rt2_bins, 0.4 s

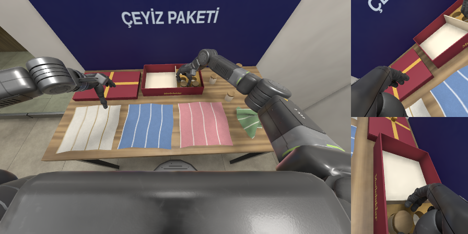R 618 -51 79, 0 1 -100, 54 84 0, 47, tips 15 16 124, 24 77 126, 6 78 126, -10 40 66, -21 39 58. L 401 293 212, 0 0 -100, -100 0 0, 96, tips 15 12 123, 21 -106 124, 4 -106 125, -13 -107 122, -28 -104 102. Base. Head 0 60. Camera 65 2 614, 49 0 -87, 0 -100 0

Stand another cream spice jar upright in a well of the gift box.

0 128 128 160 128 128 128 131 128 128 128 128 128 128 128 128 128 128 128 128 127 128 129 128 128 128 128 128 128 0 128 128 128 128 128 128 128 128 128 128 128 128 128 128 128 128 128 128 128 128
